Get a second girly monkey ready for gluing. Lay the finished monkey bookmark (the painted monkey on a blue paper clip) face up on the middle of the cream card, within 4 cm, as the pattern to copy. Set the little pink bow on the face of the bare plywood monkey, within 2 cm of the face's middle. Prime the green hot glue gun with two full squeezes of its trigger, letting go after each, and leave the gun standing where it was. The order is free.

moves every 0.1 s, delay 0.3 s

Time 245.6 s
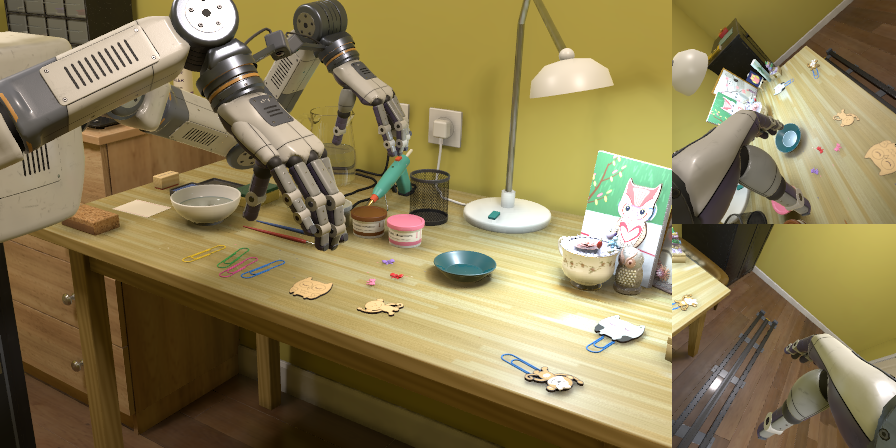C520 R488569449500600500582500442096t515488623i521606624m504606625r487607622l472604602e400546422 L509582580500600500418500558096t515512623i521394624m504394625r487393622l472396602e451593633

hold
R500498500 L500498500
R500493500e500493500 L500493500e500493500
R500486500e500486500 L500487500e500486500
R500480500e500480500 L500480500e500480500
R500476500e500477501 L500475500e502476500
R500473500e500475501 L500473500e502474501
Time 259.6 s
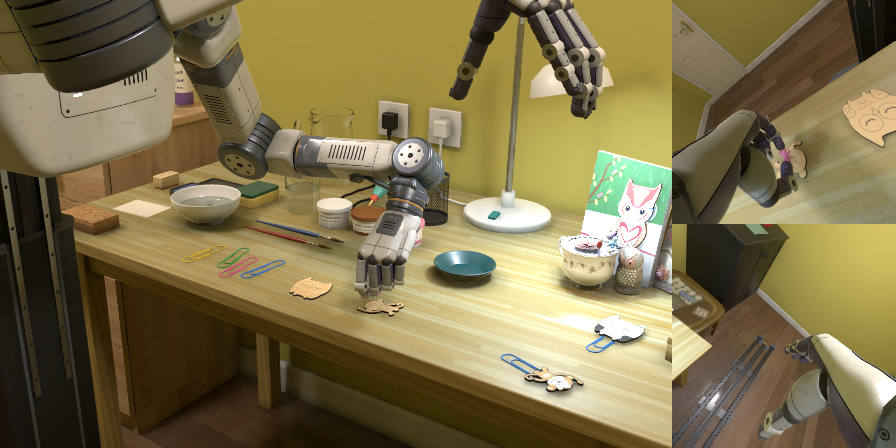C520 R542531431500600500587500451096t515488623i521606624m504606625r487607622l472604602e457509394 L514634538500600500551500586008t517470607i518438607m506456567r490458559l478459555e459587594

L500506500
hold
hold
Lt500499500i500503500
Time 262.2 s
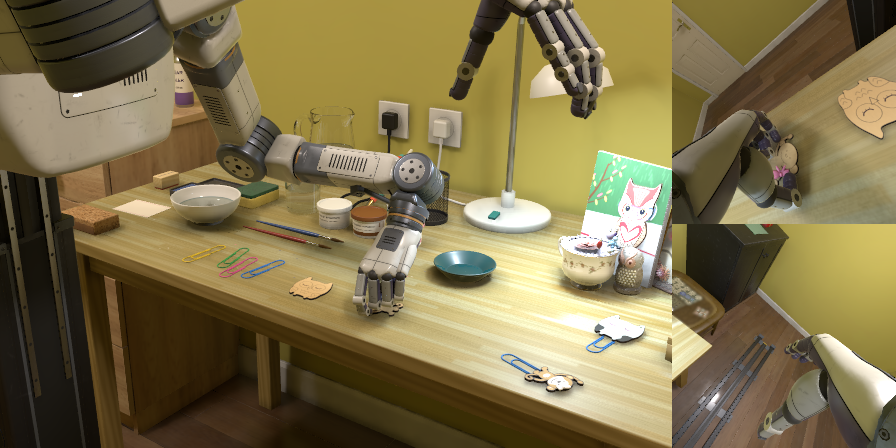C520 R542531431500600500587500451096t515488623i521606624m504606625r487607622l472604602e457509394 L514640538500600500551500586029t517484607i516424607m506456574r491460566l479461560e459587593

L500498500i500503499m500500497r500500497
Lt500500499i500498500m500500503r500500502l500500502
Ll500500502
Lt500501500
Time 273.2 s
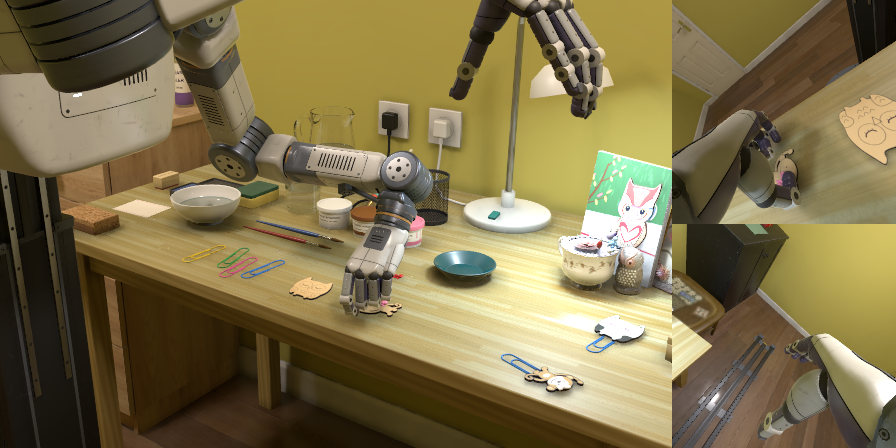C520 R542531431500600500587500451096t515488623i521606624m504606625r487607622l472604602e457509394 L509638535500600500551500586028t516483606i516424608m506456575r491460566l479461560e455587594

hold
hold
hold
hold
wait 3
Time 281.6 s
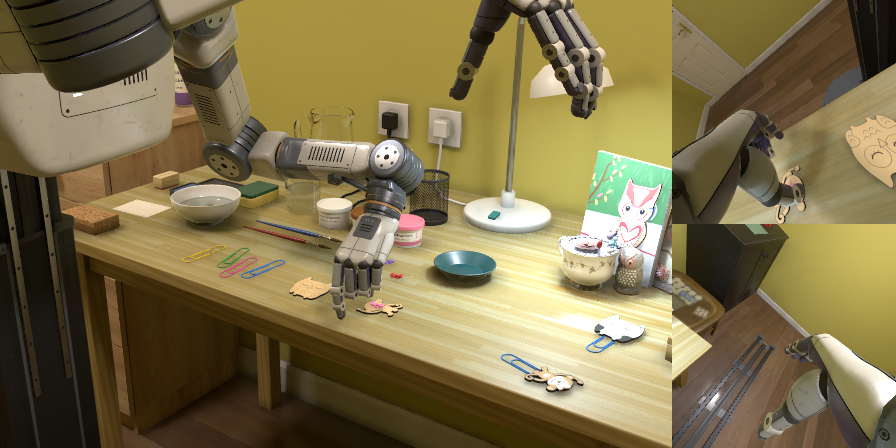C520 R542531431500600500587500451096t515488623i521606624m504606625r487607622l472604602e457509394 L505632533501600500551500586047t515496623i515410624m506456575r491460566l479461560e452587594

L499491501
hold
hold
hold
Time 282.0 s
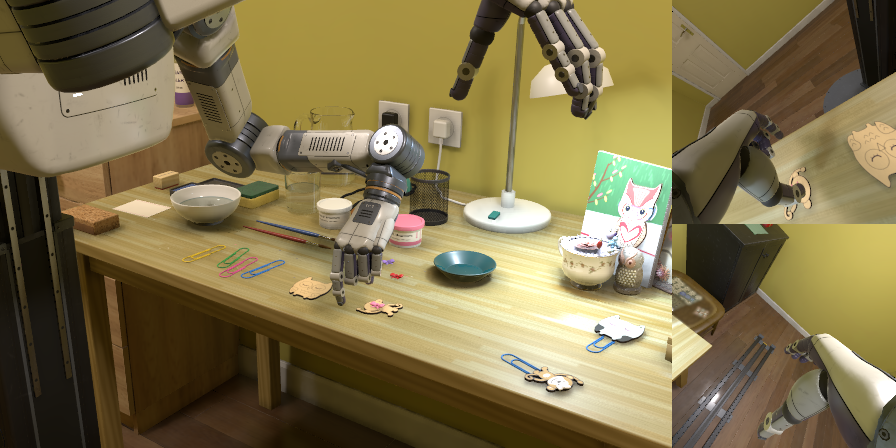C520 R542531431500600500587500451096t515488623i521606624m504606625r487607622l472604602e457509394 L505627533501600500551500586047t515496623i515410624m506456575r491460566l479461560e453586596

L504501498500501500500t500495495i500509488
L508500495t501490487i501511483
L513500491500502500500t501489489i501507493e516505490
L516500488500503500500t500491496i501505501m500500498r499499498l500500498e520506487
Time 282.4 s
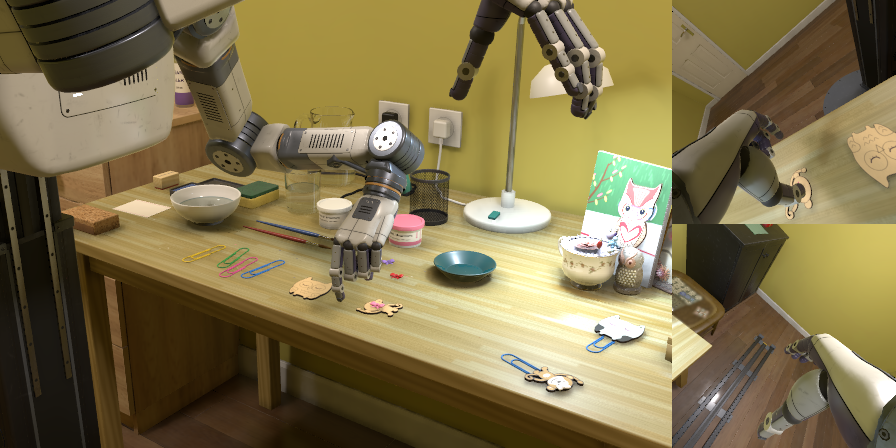C520 R542531431500600500587500451096t515488623i521606624m504606625r487607622l472604602e457509394 L505626533501600500551500586047t515496623i515410624m506456575r491460566l479461560e453586596

L520501485500504500500t499499494i500500497m500501500r499500500l501500500
L523501483501505500500t499498498i500504496m500500499
L527501480500505500500t500492496i501509495m500500497r500500498l500500498
L530500478500506500500t500501500i500499500m500500501r500500501l500500501
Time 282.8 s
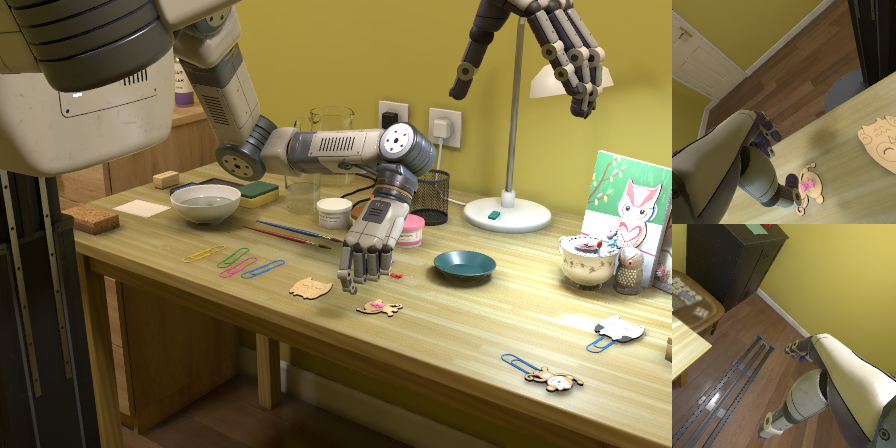C520 R542531431500600500587500451096t515488623i521606624m504606625r487607622l472604602e457509394 L510626530501600500553500585031t516484613i516421614m506456574r490460566l479461559e459587593

L535500474500507500500t501495496i501504496m500500499r500500499l500500499e542497475
L538501472500507500500t500505498i499493499m500500502r500500502l500500501e546492474
L542501470500507500500t500504498
L543501469500508500500l500500501
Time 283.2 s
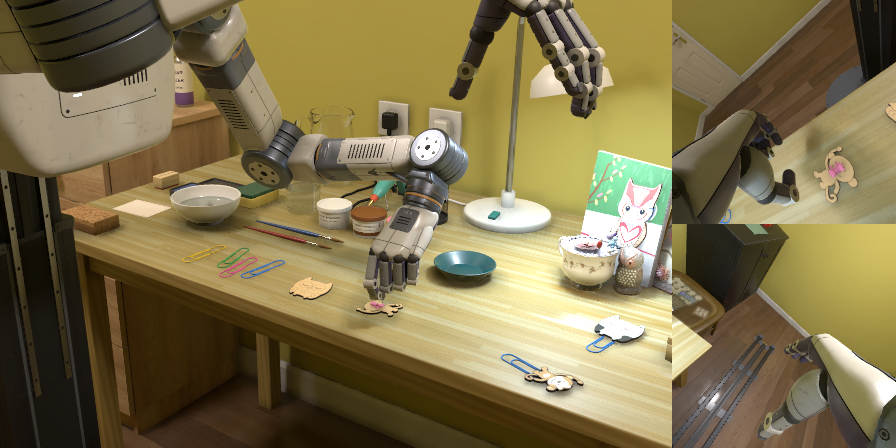C520 R542531431500600500587500451096t515488623i521606624m504606625r487607622l472604602e457509394 L520626523500600500560500580022t516479609i516428609m506456572r490460564l479461558e473588585

L544501467500509500500
L543501467500509500500
L542500468499508499500
L540500471500507499500
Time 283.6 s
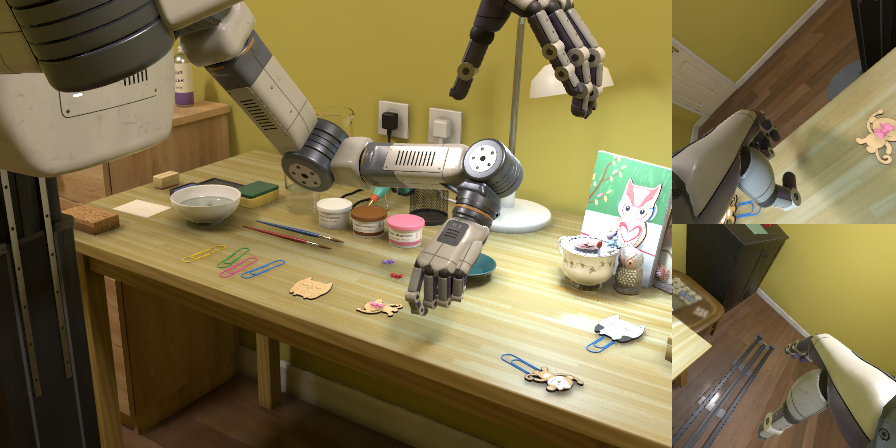C520 R542531431500600500587500451096t515488623i521606624m504606625r487607622l472604602e457509394 L537627511499600501568500573030t516484607i516422608m506456574r490460566l478461559e491585572

L534501475500506499500
L529501479500506499500
L522501483500505499500
L516500488500503500500
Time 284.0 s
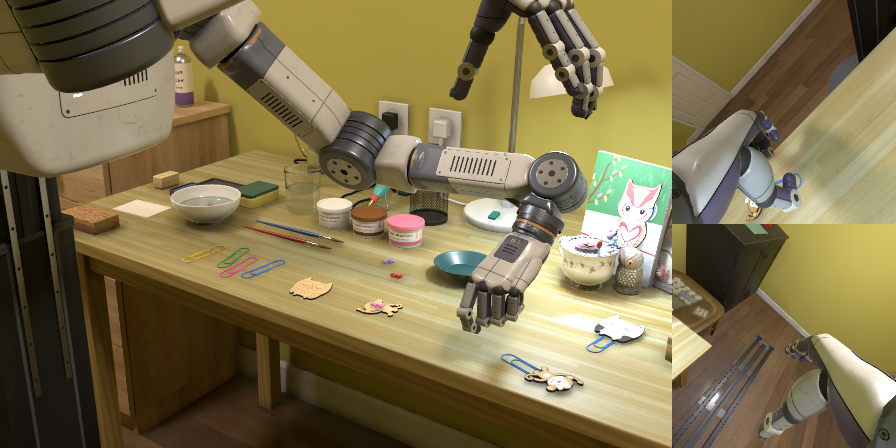C520 R542531431500600500587500451096t515488623i521606624m504606625r487607622l472604602e457509394 L554627498499600500576500565031t516485607i516421608m506456574r490460566l478461560e507577552

L509501494
L504500498
hold
hold
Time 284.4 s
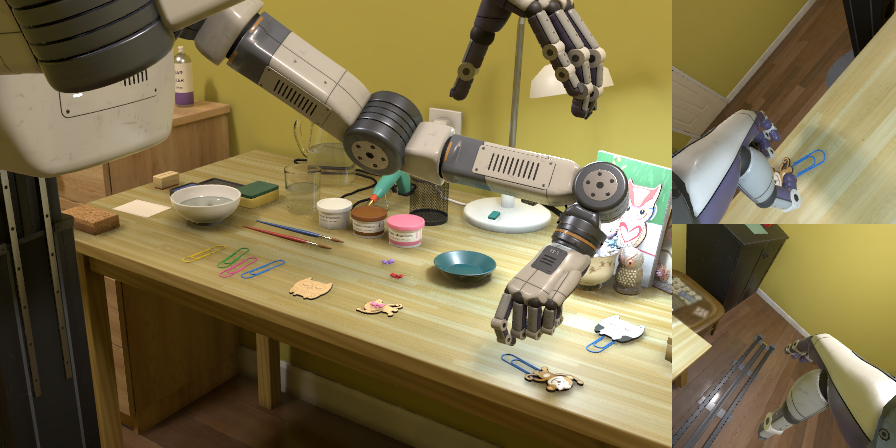C520 R542531431500600500587500451096t515488623i521606624m504606625r487607622l472604602e457509394 L564627491499600500580500559031t516485607i516421608m506456574r490460566l478461560e516566537

hold
Le497503497
Le495505493
Le494506490
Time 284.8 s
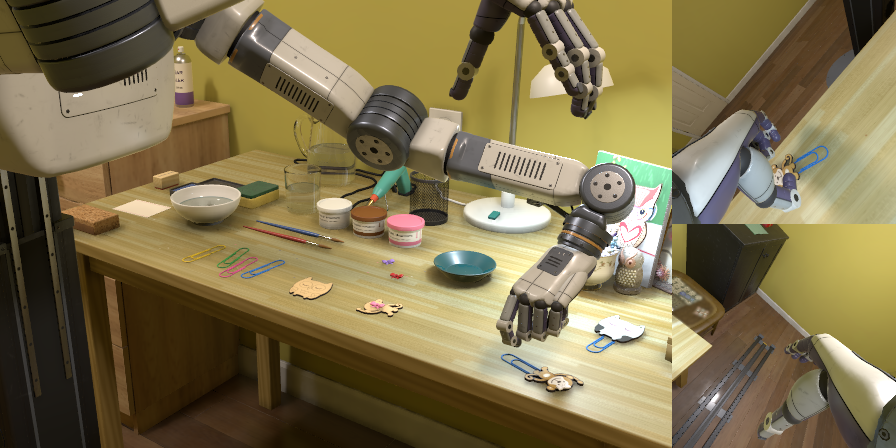C520 R542531431500600500587500451096t515488623i521606624m504606625r487607622l472604602e457509394 L565627490499600500580500559031t516485607i516421608m506456574r490460566l478461560e517565535

Le495505489
Le495504489
Le495504489
Le495503488
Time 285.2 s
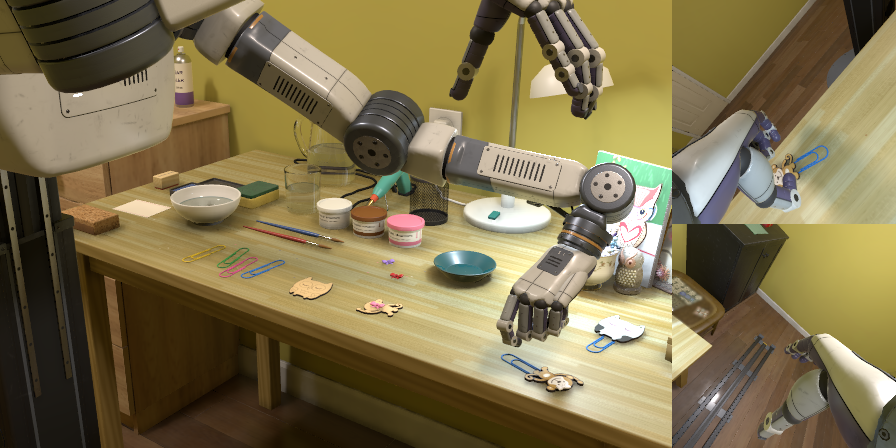C520 R542531431500600500587500451096t515488623i521606624m504606625r487607622l472604602e457509394 L565627490499600500580500559031t516485607i516421608m506456574r490460566l478461560e515566533

L500504500500501500500t501495499i501505499
L500511501500503499500
L499518502500504499500
L499521502500503499500t500496500i500505500
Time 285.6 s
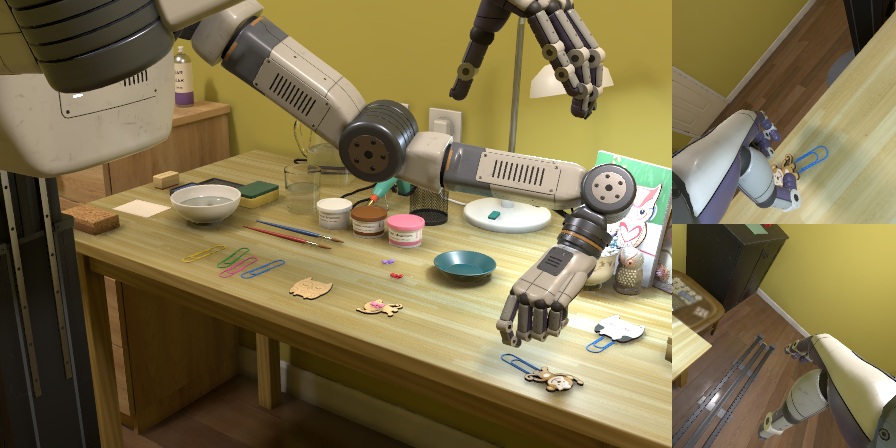C520 R542531431500600500587500451096t515488623i521606624m504606625r487607622l472604602e457509394 L565628490499600500580501560031t516485607i516421608m506456574r490460566l478461560e513568528

L500520501500502500500
L501517500
L500513501t500502500
L499510501t500498499i500504499m500500499r500500498l501500499
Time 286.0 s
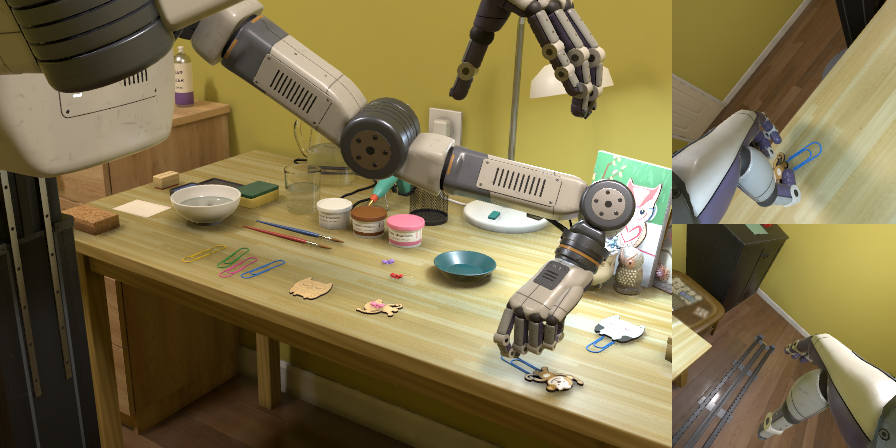C520 R542531431500600500587500451096t515488623i521606624m504606625r487607622l472604602e457509394 L564634491500600500583500556023t517479606i517427607m506456574r490460566l478461560e514566527

L499506501500500499500t500502500i500501500m500500501r500500499l501500500
Lt500497499i500504499m500500499r500500499l501500499
L500501501t500499500i499497501m500500501r500500501l500500501
Le501498499
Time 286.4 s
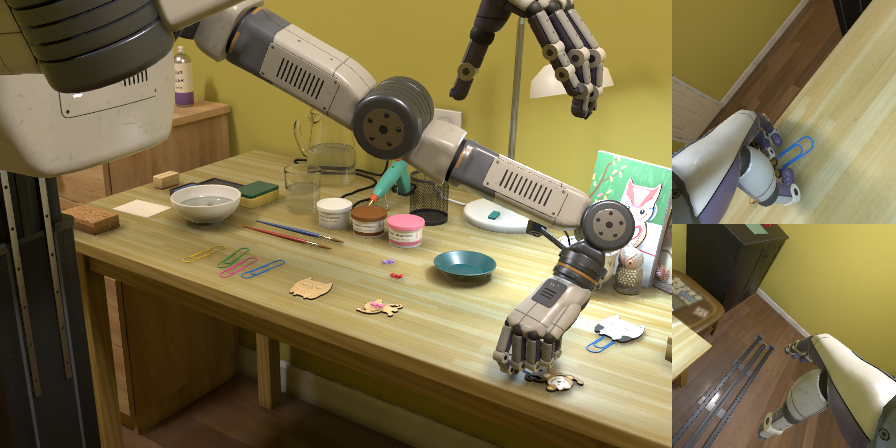C520 R542531431500600500587500451096t515488623i521606624m504606625r487607622l472604602e457509394 L564640491500600500583500555020t516478606i517430607m506456574r490460566l478461560e518557524

hold
L499501499
Li499497501
Lt501496500i500503501
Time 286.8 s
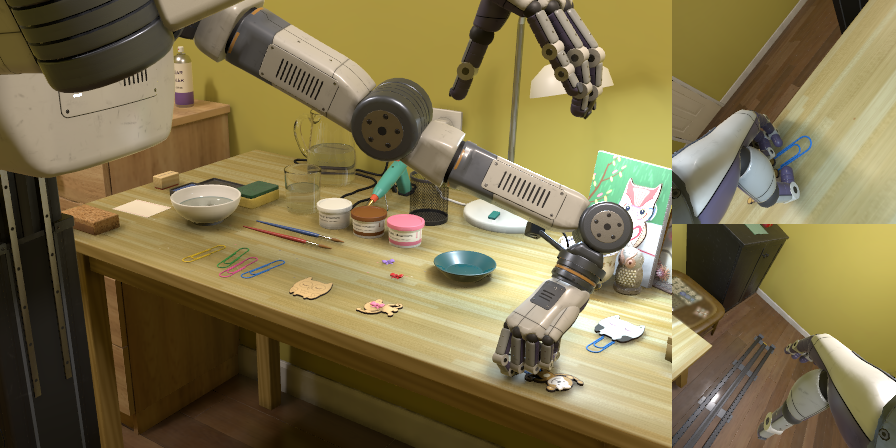C520 R542531431500600500587500451096t515488623i521606624m504606625r487607622l472604602e457509394 L564640491501600500583500555017t516476606i517431607m506456574r490460566l479461560e518558524

Li500504501
hold
Lt500497501i500504501
Li500504501
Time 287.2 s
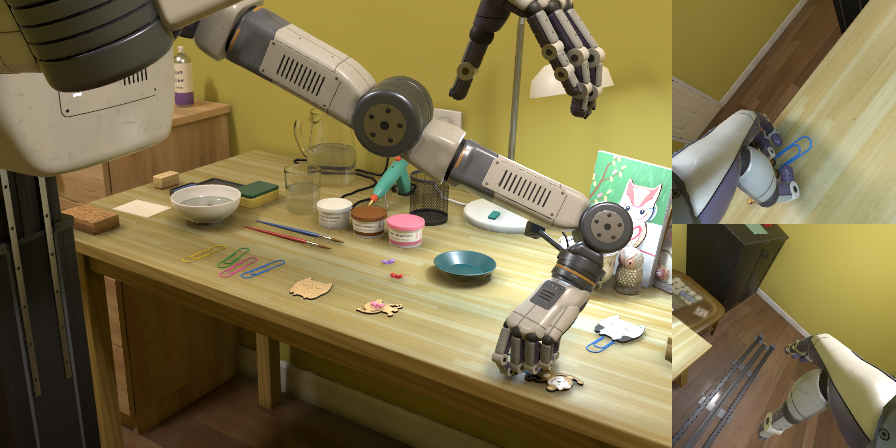C520 R542531431500600500587500451096t515488623i521606624m504606625r487607622l472604602e457509394 L564640491500600500583500555016t517475606i517431607m506456575r490460566l479461560e518557523

Lt500501500i500504500
Lt500504500i501505501
hold
Li500504501
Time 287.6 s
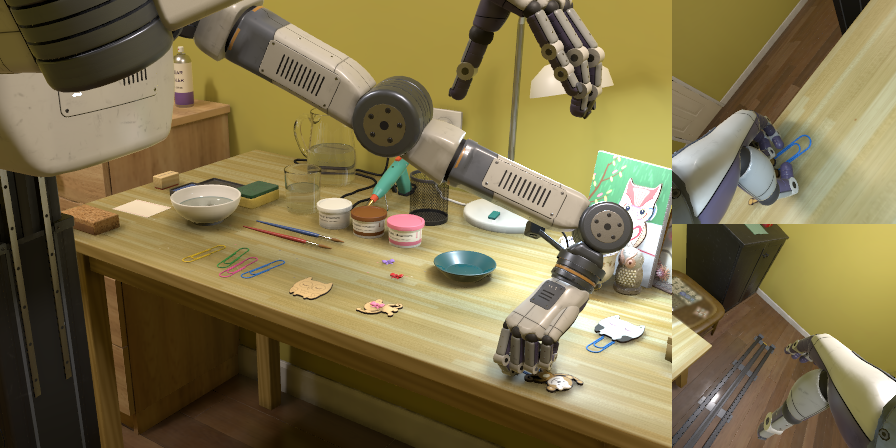C520 R542531431500600500587500451096t515488623i521606624m504606625r487607622l472604602e457509394 L564640491500600500583500555010t517471607i518436608m506456575r490460566l479461560e518557523

Li500505500
Li500505500
Lt500499500i500501500
Lt500496499i500502499m500500499r500500499l500500499
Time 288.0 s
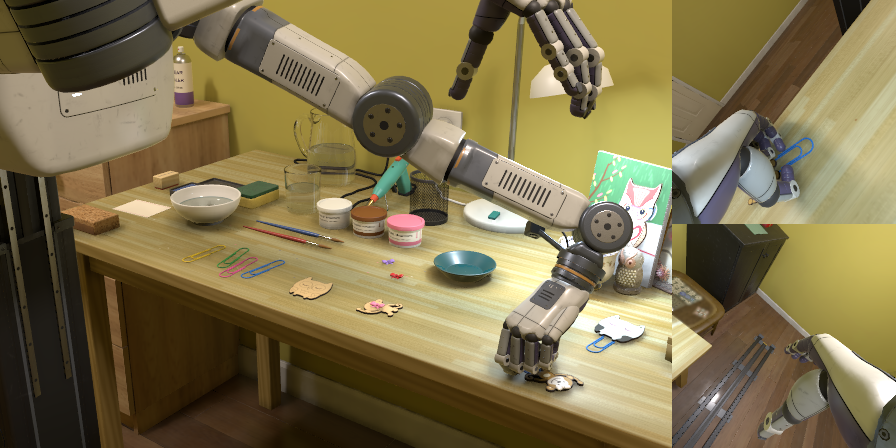C520 R541531431500600500587500451096t515488623i521606624m504606625r487607622l472604602e457509394 L564640491500600500583500555012t517475607i518441608m506456575r490460566l479461560e518557523

Lt501494498i501504498m500500497r500500497l501500497
Lt500494498i501505498
Lm500500497r500500497
Li501506497m500500497r500500497l501500497
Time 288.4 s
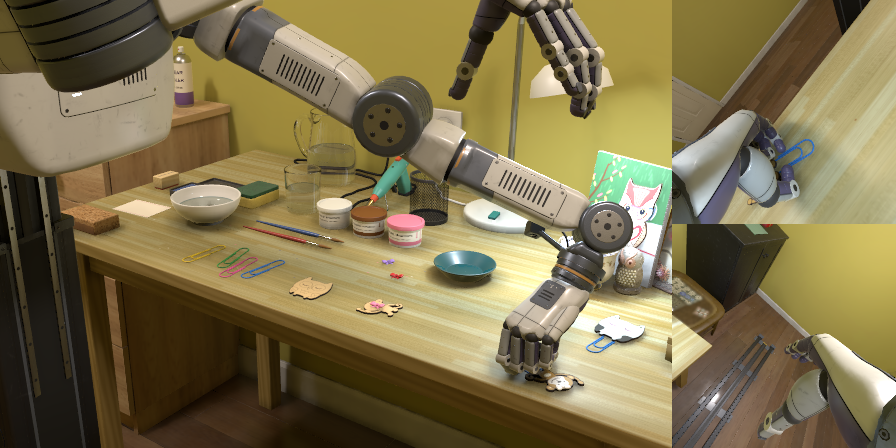C520 R542531431500600500587500451096t515488623i521606624m504606625r487607622l472604602e457509394 L564640491500600500583500555010t517474607i518441608m506456574r490460566l478461559e518557523

Lt499497497m500500497
Lm500500497r500500497
L500501500m500500497r500500497l500500498e498504501
L500497500e495512504
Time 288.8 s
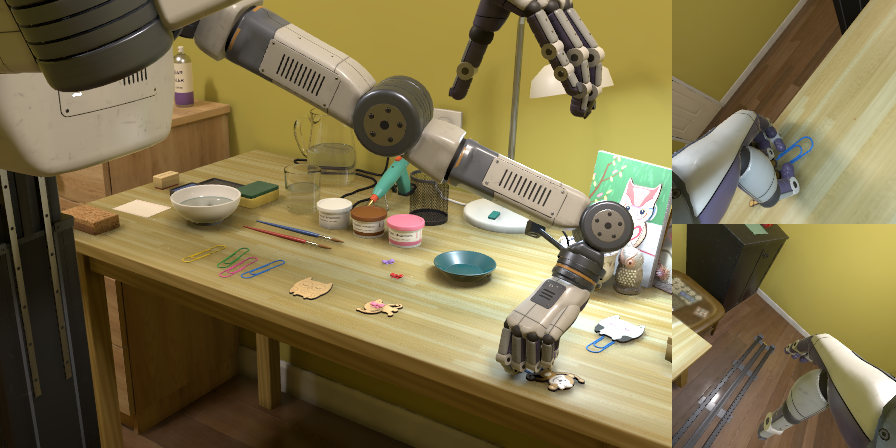C520 R542531431500600500587500451096t515488623i521606624m504606625r487607622l472604602e457509394 L564640491501600500583500555009t518472607i518440608m506456570r490460562l479461556e518557523

L501492500t498497498m500500497r500499497l500499498e491520508
L500485500e489523510
L498480501500498500500m500500497l500499498e487525512
L496476503500496500500e484525513
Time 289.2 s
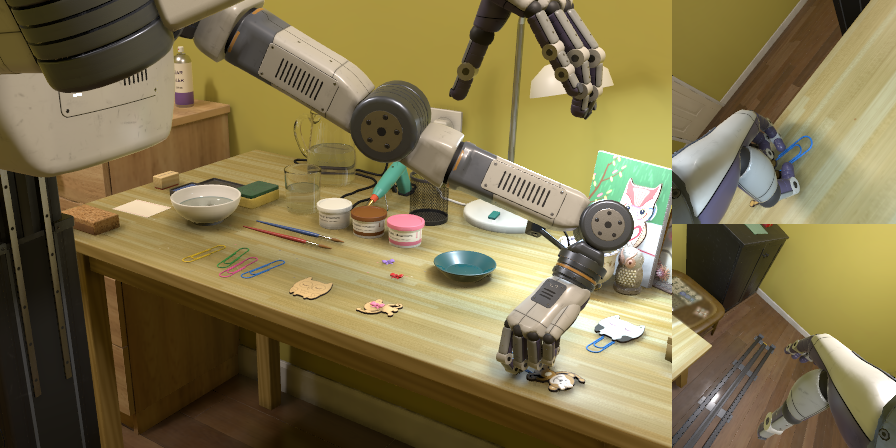C520 R542531431500600500587500451096t515488623i521606624m504606625r487607622l472604602e457509394 L564639491500600500583500555009t518472607i518440608m506456567r490460559l479461553e517559524

L493475505500492500500m500499498r500499499l500499499
L492474506500489500500
L489474509500487500500
L487475513499485500500r499498499l500499500e481523524
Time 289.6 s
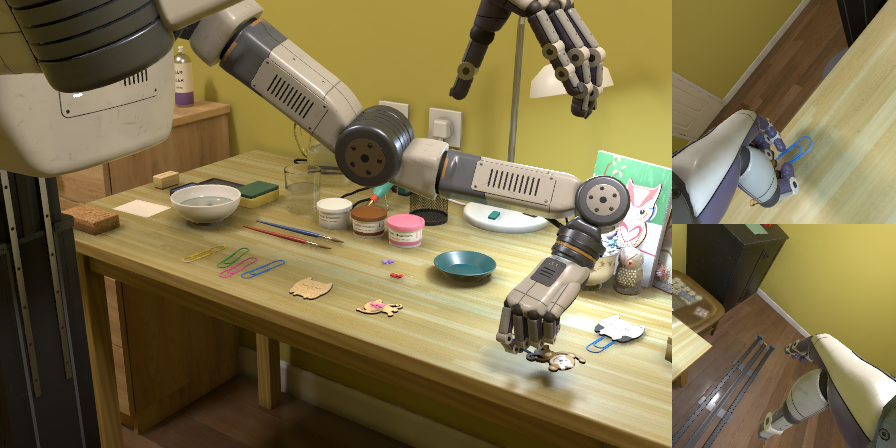C520 R542531431500600500587500451096t515488623i521606624m504606625r487607622l472604602e457509394 L563631492501600500581499558009t518472607i518440609m507456564r490459557l479460551e512569529

L483477520500483501500e480523536
L478481529500481501500e478522548
L474486537500481501500e473520558
L471492543499481500500e469515566
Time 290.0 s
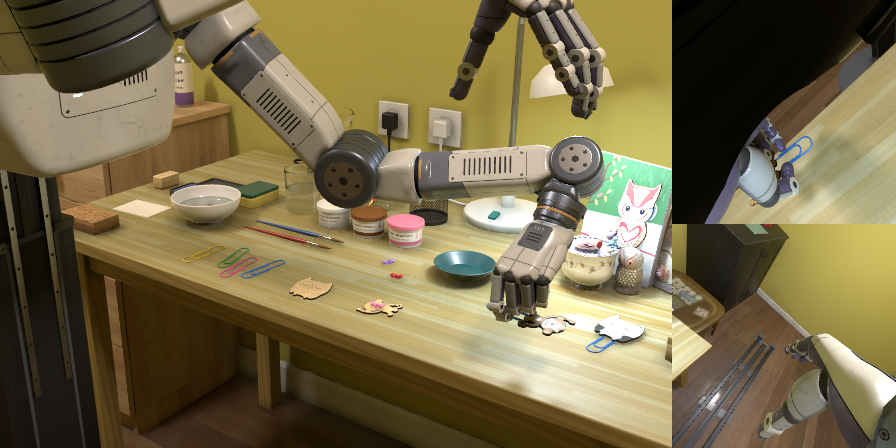C520 R542531431500600500587500451096t515488623i521606624m504606625r487607622l472604602e457509394 L559620496502600500569499573009t518472607i518440609m506455563r490458556l478458551e504580535

L469495547499480501500e465508572
L468497547499481501500e461503567
L469497548499481501500
L469497547500481501500
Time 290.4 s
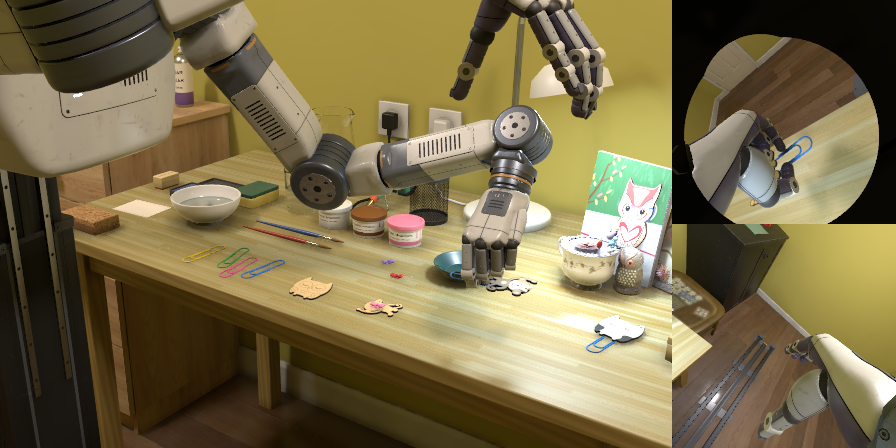C520 R542531431500600500587500451096t515488623i521606624m504606625r487607622l472604602e457509394 L548615511502600500547499588009t518472607i518440609m506455563r490457556l478458551e493588558

L469497548500481501500
L469497548500481500500
L468498549500481500500e443502520
L468498548500481501500e444501514
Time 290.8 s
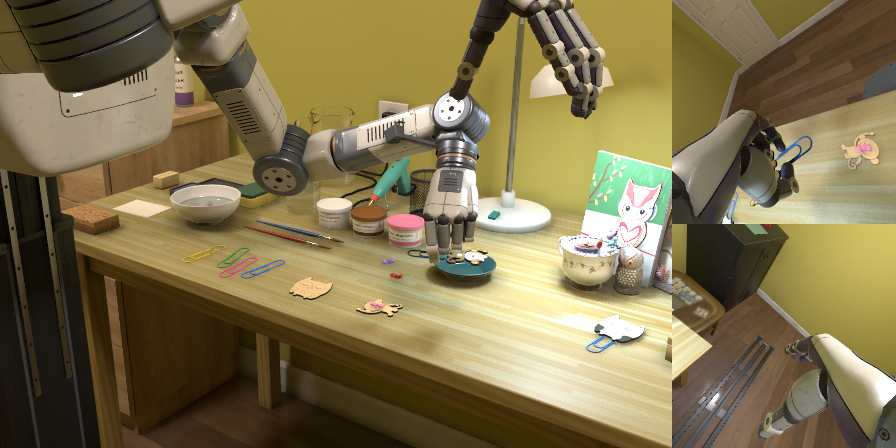C520 R542531431500600500587500451096t515488623i521606624m504606625r487607622l472604602e457509394 L535613531501600500521500598009t518472607i518440609m506455563r490457556l478458551e475590581

L468498548500481501500e445499509
L470497547500482501500e447496506
L469498548500482500500e448494501
L469498547501481500500e450493498
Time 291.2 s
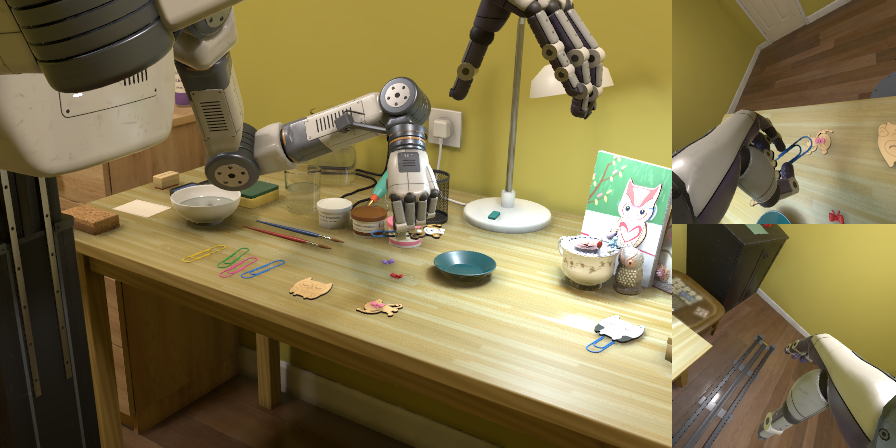C520 R542531431500600500587500451096t515488623i521606624m504606625r487607622l472604602e457509394 L522612550501600500494501600009t518472607i518440609m506455563r490457556l478458551e452590590

L468498548501481501500e453493495
L469497547500482501500
L468497547500481500500t497498498i501507496
L467498547500481500500
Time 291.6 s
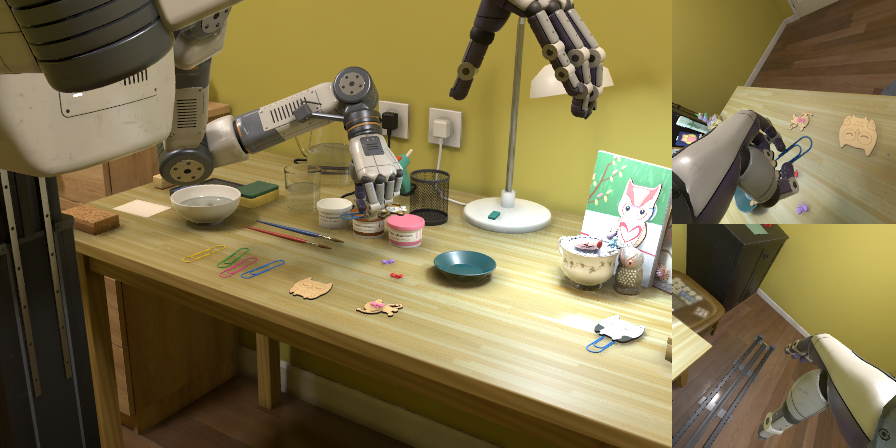C520 R542531431500600500587500451096t515488623i521606624m504606625r487607622l472604602e457509394 L509611570502600500468501595009t518472607i518440609m506455563r490457556l478458551e430588591

L466498547500481501500
L466498545500481501500e470491487
L465498544501481501500e473493485
L463499543501481500500e474492486
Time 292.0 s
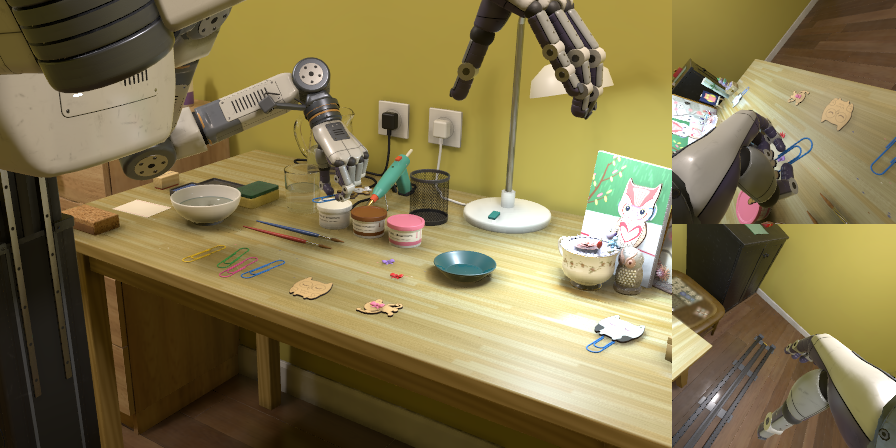C520 R542531431500600500587500451096t515488623i521606624m504606625r487607622l472604602e457509394 L495610589501600499444501583010t517472607i518440609m506455563r490457556l478458551e413584587

L462499543500480500500e476490488
L461499542500480500500e478490488
L460499540500480500500e481491488
L458499538501481501500e487497486
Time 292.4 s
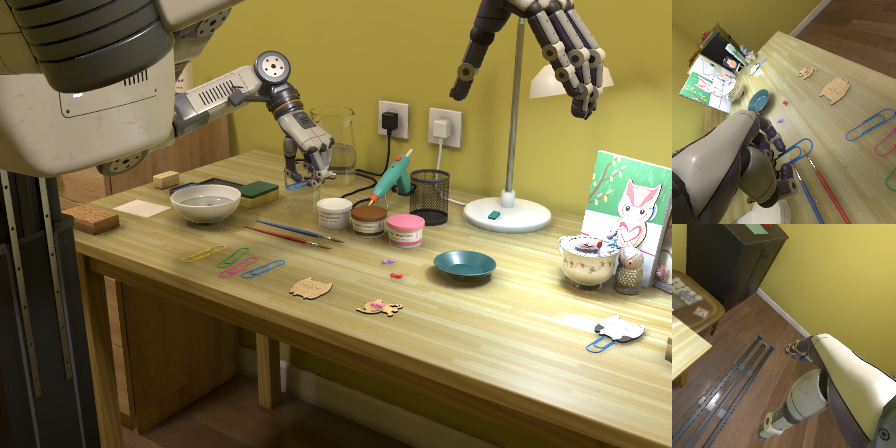C520 R542532431500600500587500451096t515488623i521606624m504606625r487607622l472604602e457509394 L481609607501600500423501564010t516472607i518440609m506455563r490457556l478458551e401581581

L457499537501481501500e500508483
L455500535500480500500e511517481
L453501531500480500500e517521483
L451502528500480501500e518519487
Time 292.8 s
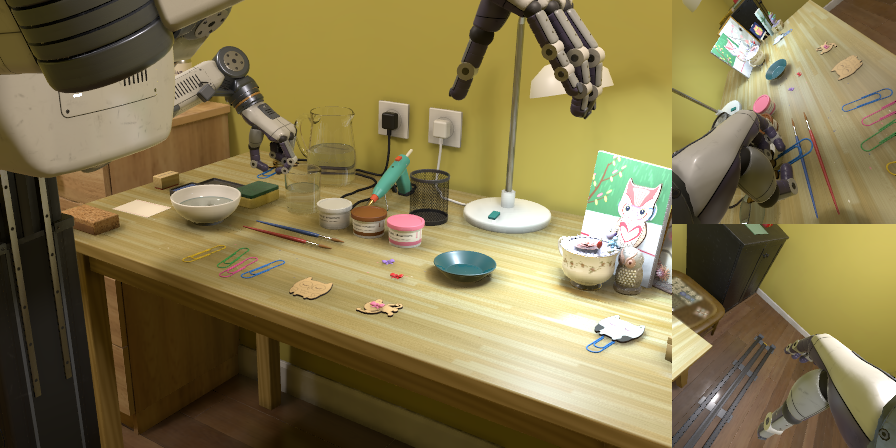C520 R542531431500600500587500451096t515488623i521606624m504606625r487607622l472604602e457509394 L464608623501600500409501541010t516472607i518440609m506455563r490457556l478458551e393578576

L449502525500481501500e519517492
L448502522500481501500e520514497
L448503520500481501500e518511501
L448505520500481501500e507503503
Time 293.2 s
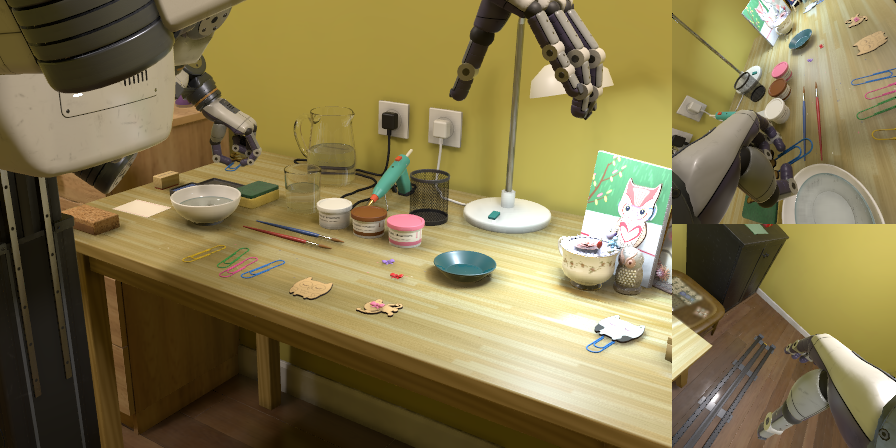C520 R542531431500600500587500451096t515488623i521606624m504606625r487607622l472604602e457509394 L444608636501600500401501513010t516472607i518440609m506455563r490457556l478458551e399585570

L448509520500481501500e497497504
L448513520500481501500e496496504
L452518520500481501500e496496504
L457523519500481501500e496496503
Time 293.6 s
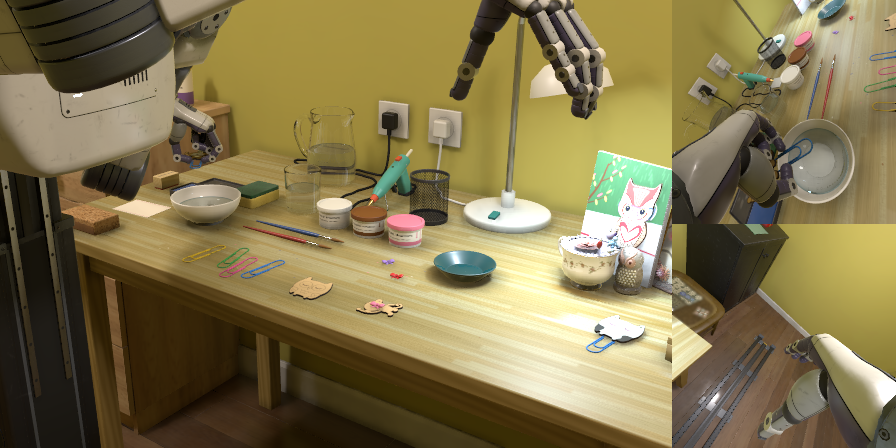C520 R542531431500600500587500451096t515488623i521606624m504606625r487607622l472604602e457509394 L422610644502600500401502486010t516472607i518440609m506455563r490457556l478458551e405589569

L462526517500483501500
L469526514501485501500
L475523512501488501500e494496500
L482519509500491501500
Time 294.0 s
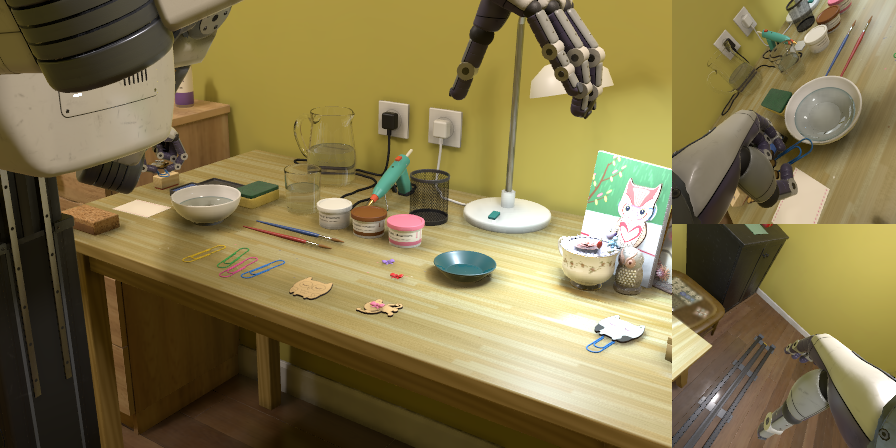C520 R542531431500600500587500451096t515488623i521606624m504606625r487607622l472604602e457509394 L403618652502600499408501460010t516472607i518440609m506455563r490457556l478458551e403587571

L488513506500494501500
hold
hold
L501500500
